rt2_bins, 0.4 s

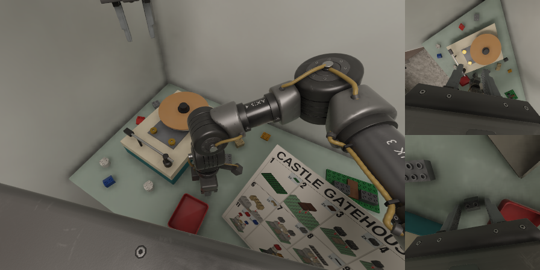R 339 55 20, 0 0 -100, -94 -35 0, 55. L 520 261 404, 0 0 -100, 52 -85 0, 42. Base. Camera 120 17 626, 56 13 -82, 23 -97 0

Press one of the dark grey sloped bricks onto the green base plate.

0 128 128 128 128 128 128 219 128 128 128 128 128 128 157 128 128 128
